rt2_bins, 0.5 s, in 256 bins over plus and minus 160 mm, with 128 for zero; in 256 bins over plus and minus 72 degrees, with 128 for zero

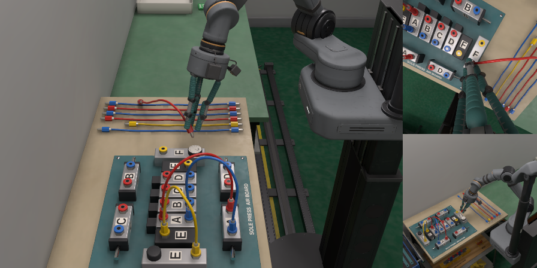R 476 165 137, 24 28 -93, 93 -35 13, 19. Base. Camera 453 1197 853, 0 -81 -59, -100 0 1

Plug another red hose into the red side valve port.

0 156 215 118 102 98 158 255 128 128 128
